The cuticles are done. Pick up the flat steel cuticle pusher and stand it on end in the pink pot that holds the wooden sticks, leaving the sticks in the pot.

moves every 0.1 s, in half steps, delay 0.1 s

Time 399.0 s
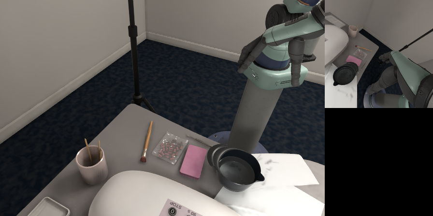C541 R565570358497600494412500548096t515488623i521606624m504606625r487607622l472604602e637498432

hold
Rm500498500
Ri498500500m500481499r500489501l500498501
Ri496500500m500456485r500458494l502476507
Ri495500500m502445462r502437467l506446496
Rm502460457r503451448l507440468
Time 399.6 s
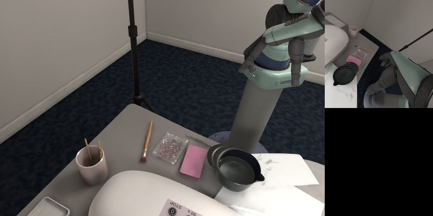C541 R565570358497600494412500548086t515488623i518605624m504571617r487576620l473588608e637498432

Ri498500500m502484470l505463455
Rm501496487l501490465
Rm500499494l500500486
Rt500501500i500499500m500500496r500500495l500501494
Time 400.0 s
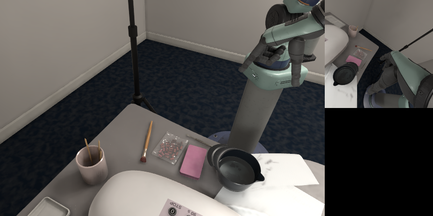C541 R565570358497600494412500548072t515488623i515605624m506544578r490540571l478538564e637498432

R495506503498498501500t500512501i500489501m500500497
R487516506497496502500t500515501i500487501
R478524510493490507500t500513499i500485495
R473530513487480513500t500511493i500486487
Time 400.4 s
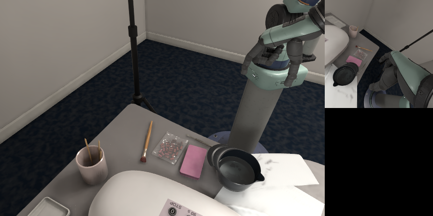C541 R564572358496600493412500547053t515501624i515593625m506543574r490540566l479539560e637498433

R473530513480472518500t500513484i500487483
R477530513476468518500t501510485i501490489
R479528512473466518500t501510489i501490495
R481526510472464516500t501511496i501491499
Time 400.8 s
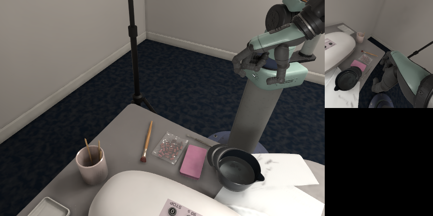C541 R559577360489598481406496533029t516515609i516575608m506543574r490540566l479539560e638495439

R481524510473462513500t501511499i502488500
R481524510473462513500t501509500i501495500
R481526510472462509500t501506500i501495500
R479528509473462506500t500505500i500497500
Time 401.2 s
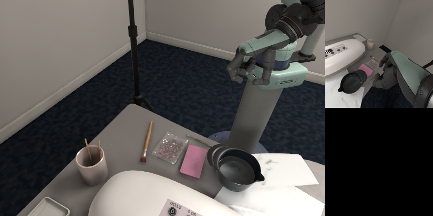C541 R556581361487592463401491513011t517528607i518565608m506543574r490540566l479539560e637492448

R479530509475460502500t499496499i500496499
R478530510475460502500t500503497i501490496m500500497r500500498l500500498
R477532513478458500500t500502500i500499500m500501500r500501500l501500500
R476534511479458497500i500502501m500500501
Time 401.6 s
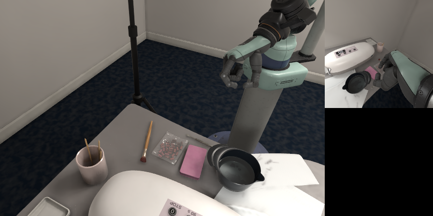C541 R552586362496586448401490491005t517530605i519557606m506543573r490540565l478539559e635491451

R473534513481456496500t501500500i500502501l500500501
R472536511482456495500t501500500i499502500
R472540511486454493500r500499500
R472544511489454490500t500500501
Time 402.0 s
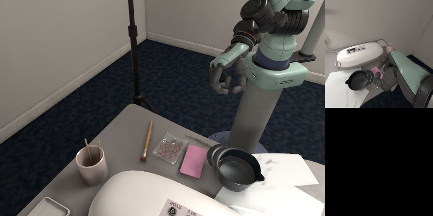C541 R548591363512580441406490468005t518532606i518561607m506543574r490541566l479539560e629492446

R470548513493454490500e428538427
R471552514497454492500
R468558514501452494500
R468566514505454497500
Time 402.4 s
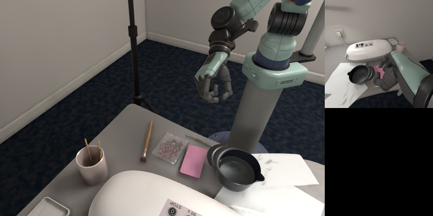C541 R544599365531577444417493444006t518532607i518562607m506543574r490540566l479539560e618498434

R467576515510454501500
R468584514515456505500
R470594513518460510500e433572439
R472604511520468513500
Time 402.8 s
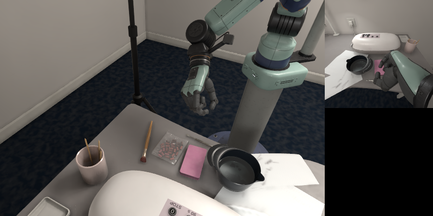C541 R539612368544580459435497424006t518532607i518562607m506543574r490540566l479539560e603508423

R478608510518478512500
R481604508512486511500
R489588505
R495570503
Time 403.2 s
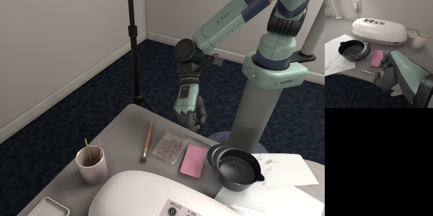C541 R535630370543586472446500416006t518532607i518562607m506543574r490540566l479539560e594519415

R498550501
R500534500e490522485
hold
R500508500
